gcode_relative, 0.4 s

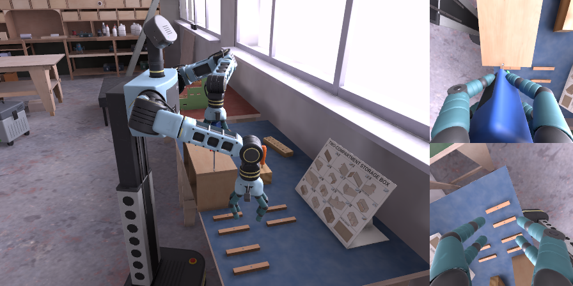R 466 -479 1115, 1 0 -100, -100 2 -1, 50, tips 19 -34 131, 19 33 131, -19 33 131, -19 -33 131. L 312 -129 1206, -4 -4 -100, 93 36 -5, 15, tips 21 14 128, 19 -17 130, -19 -16 130, -19 16 129. Base. Camera 474 -1276 1735, -12 89 -43, 99 14 -1

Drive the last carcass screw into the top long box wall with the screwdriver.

T1 G91 G1 X0.0 Y0.0 Z0.0 A0.0 B0.0 C0.0 S50.9
T2 G91 G1 X-0.7 Y-0.6 Z-1.6 A0.0 B0.0 C0.0 S0.4
